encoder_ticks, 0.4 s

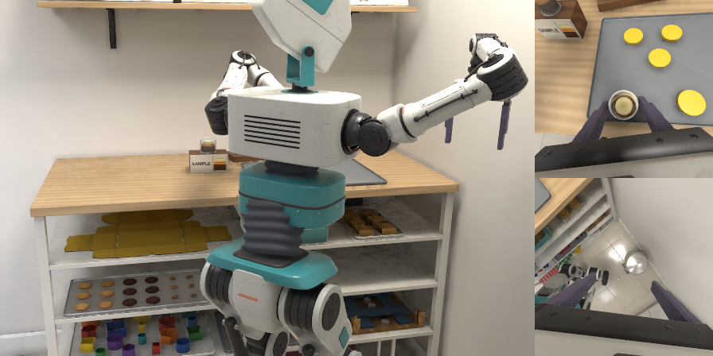R joints 2 119 19 108 124 -98 25, 340 -399 234, 0 0 -100, 0 -100 0, 128. L joints 116 26 -118 137 -94 91 162, 338 205 39, 28 42 -87, 83 -56 -1, 71. Torso joints 316. Base. Camera -1274 -777 560, 81 53 -27, 55 -84 1
2066,3407,2262,3273,3464,931,2330,128,3371,2348,709,3609,980,3087,3888,71,316,0,0,2048

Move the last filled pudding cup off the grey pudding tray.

2066,3407,2262,3273,3464,931,2330,128,3369,2346,708,3606,980,3087,3892,51,316,0,0,2048
